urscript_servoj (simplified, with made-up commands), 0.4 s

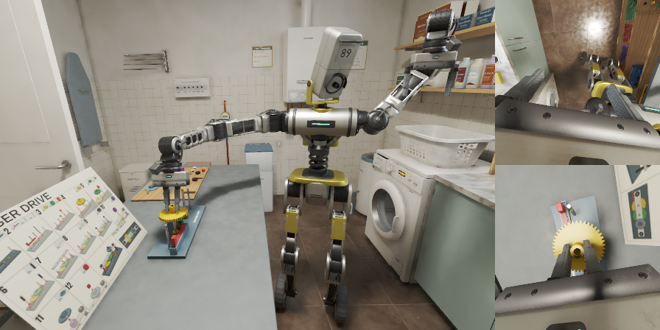R joints 85 49 -82 46 -90 75 -20, 604 -453 125, 28 8 -96, 28 -96 0, 21. L joints 24 141 12 103 149 -110 19, 229 332 466, 0 0 -100, 0 -100 0, 110. Torso joints 463. Base. Camera 1208 17 507, -90 -30 -32, -30 95 -3
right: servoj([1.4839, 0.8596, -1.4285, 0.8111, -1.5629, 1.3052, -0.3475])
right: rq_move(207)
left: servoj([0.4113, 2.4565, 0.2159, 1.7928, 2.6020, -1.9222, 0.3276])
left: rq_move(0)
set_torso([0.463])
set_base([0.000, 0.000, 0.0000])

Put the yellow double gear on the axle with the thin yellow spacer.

right: servoj([1.4589, 0.8548, -1.4278, 0.8034, -1.5608, 1.2805, -0.3532])
right: rq_move(255)
left: servoj([0.4099, 2.4573, 0.2166, 1.7923, 2.6024, -1.9218, 0.3276])
set_base([0.000, 0.000, 0.0004])
